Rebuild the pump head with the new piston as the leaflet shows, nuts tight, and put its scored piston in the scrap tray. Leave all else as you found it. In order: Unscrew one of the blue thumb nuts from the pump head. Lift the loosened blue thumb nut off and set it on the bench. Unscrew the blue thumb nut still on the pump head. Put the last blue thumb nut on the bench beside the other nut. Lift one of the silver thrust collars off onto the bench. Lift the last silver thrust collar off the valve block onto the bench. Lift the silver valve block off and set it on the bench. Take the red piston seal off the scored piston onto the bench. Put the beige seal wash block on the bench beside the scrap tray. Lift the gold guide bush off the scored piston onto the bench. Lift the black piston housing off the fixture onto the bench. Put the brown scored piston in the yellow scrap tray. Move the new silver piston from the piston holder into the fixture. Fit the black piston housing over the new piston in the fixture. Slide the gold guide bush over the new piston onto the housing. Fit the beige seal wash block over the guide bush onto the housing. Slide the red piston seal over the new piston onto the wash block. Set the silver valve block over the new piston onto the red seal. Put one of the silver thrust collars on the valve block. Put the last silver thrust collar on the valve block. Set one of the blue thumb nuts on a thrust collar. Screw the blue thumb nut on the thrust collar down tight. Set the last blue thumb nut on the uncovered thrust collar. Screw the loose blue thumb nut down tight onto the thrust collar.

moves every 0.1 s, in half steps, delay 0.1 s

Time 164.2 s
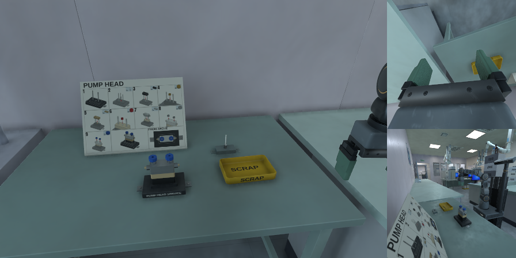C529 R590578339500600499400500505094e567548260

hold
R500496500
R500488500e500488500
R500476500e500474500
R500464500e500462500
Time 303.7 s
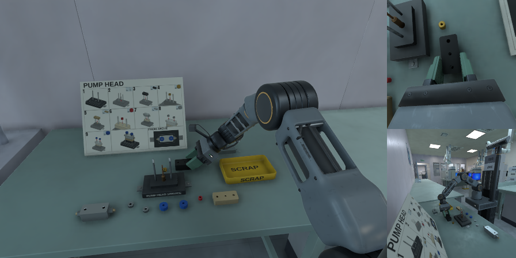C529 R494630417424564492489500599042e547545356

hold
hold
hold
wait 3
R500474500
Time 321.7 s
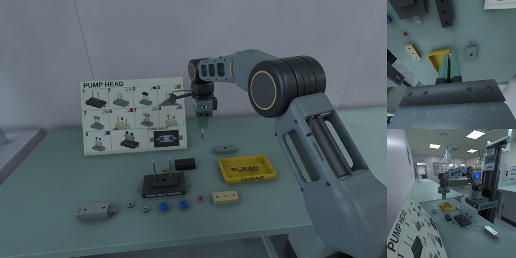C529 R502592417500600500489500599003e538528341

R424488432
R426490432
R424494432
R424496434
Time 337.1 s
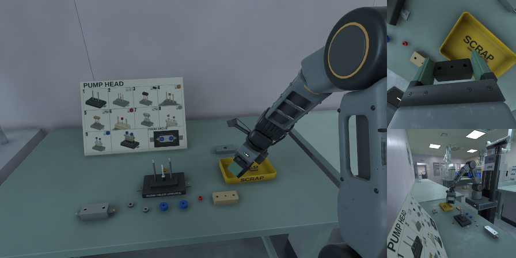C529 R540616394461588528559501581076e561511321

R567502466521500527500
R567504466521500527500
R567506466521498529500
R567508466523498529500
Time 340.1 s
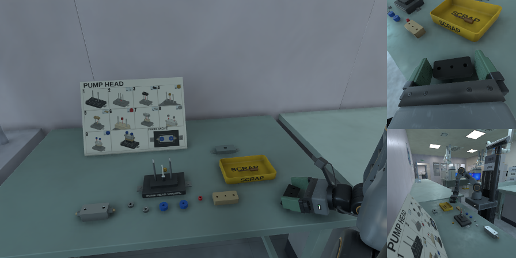C529 R571628377425537554559500581092e596527333

hold
hold
R500472500
R498448500500492498500
R495452493497456492500
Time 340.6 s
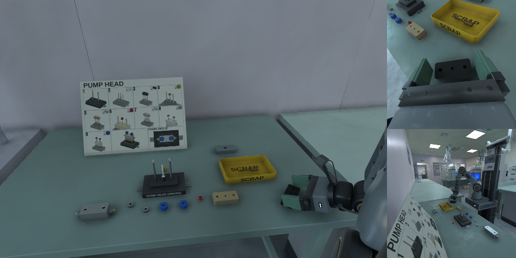C529 R571622377424538553557500582092e593522330

R495472491494418485500
R501480494495400479500
R506480497497394477460
R511486505501394478460
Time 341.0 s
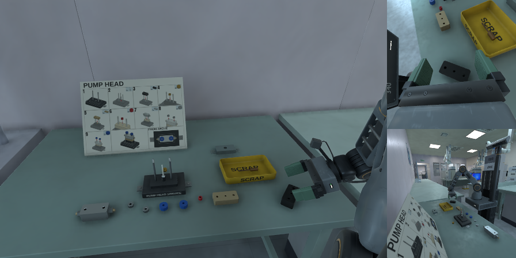C529 R571616376414550494492499600092e589523334

R517494512505396478460
R517504510510396481500
R517514508512402485500
R511524505507440491466
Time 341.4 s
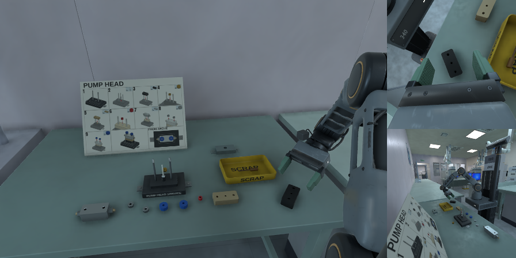C529 R575617378448563442425499566074e581530345

R504528502502480496500
R502518498
R500506500500500500500
hold
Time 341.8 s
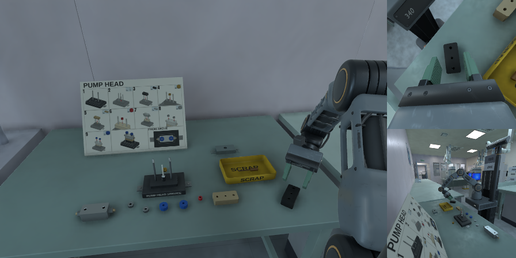C529 R576621378455564438419500559049e580533348

hold
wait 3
R502518498
R502536498
R502542500
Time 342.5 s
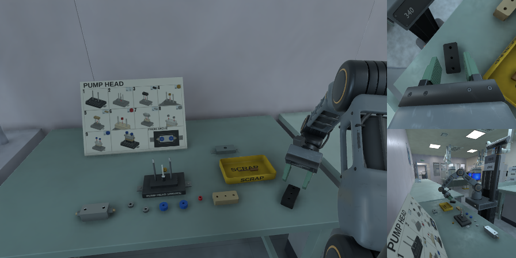C529 R576623378455564438419500559049e581535349

R502534500
R502520500
hold
hold
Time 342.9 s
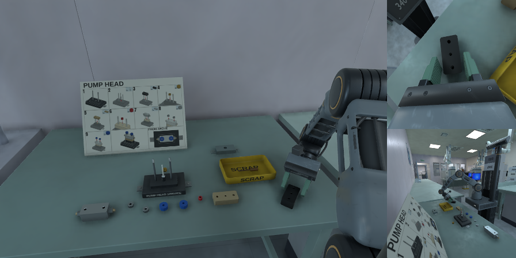C529 R576630378455564438419500559049e581538351

R498498500500500500460
R498500500500500500460
R500500500500500500460
hold
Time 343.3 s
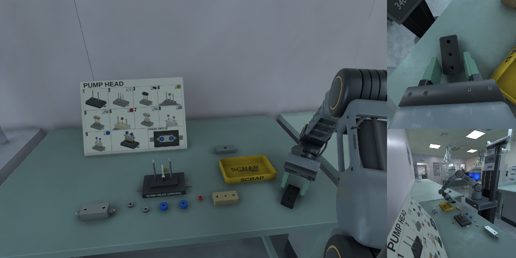C529 R576629378455564438419500559045e581537351

R500500500500500500460
R500500500500500500464
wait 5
R500492500
R498480500500502500500
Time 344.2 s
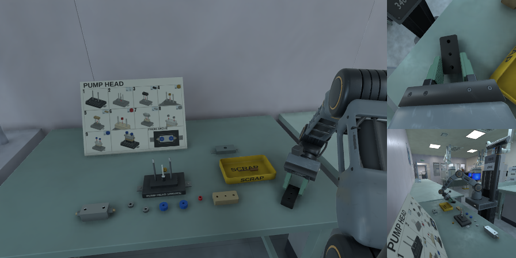C529 R576629378455564438419500559036e581537351

R486452500500510500500
R469426504500518500500
R445420507500520500500
R424428509500522502500
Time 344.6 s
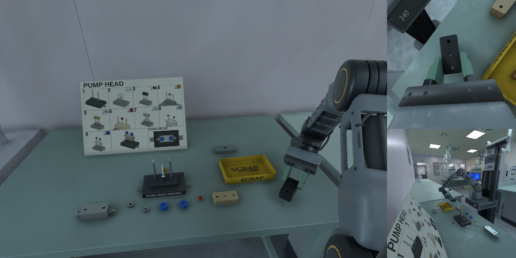C529 R571618379450565443425500566036e578528344

R410442511500522502500
R402452512500522500500
R396460513500522502500
R396468513500524502500
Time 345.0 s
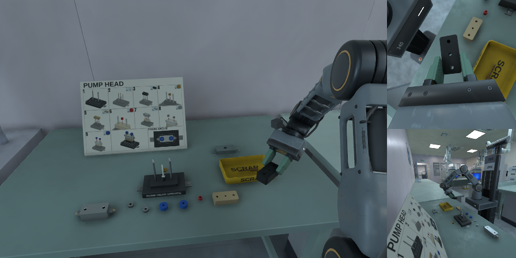C529 R552606381441565451436500577036e569521338

R394474513500524502500
R391478515500522502500
R391482515500522500500
R391484515500522500500
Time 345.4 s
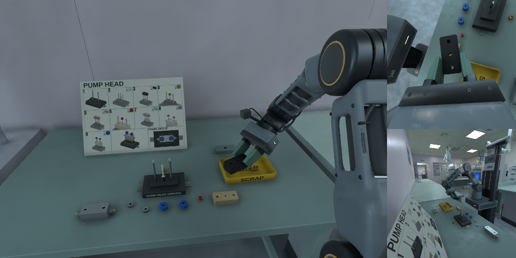C529 R528600384434565462450500587036e561518334

R391486515500524502500
R391490515500524502500
R389492514500524502500
R389494514500522500500
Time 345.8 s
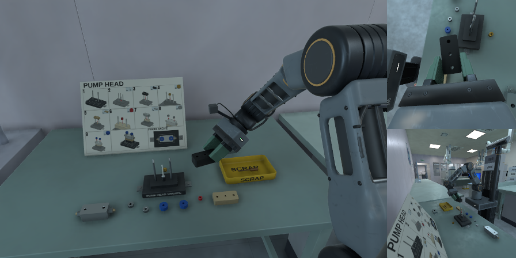C529 R505598387428564473465500594036e553517331

R391496515500522500500
R397500515502524502500
R418504512502524502500
R442506511500522500500
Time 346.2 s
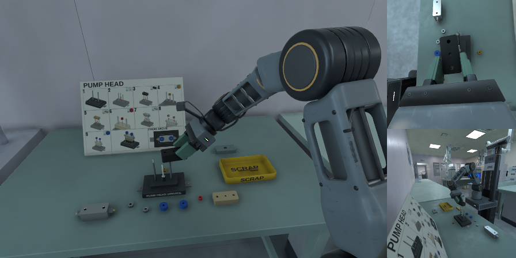C529 R482597390425564486482500598036e546518331

R471504506
R490502503500504500500
hold
hold
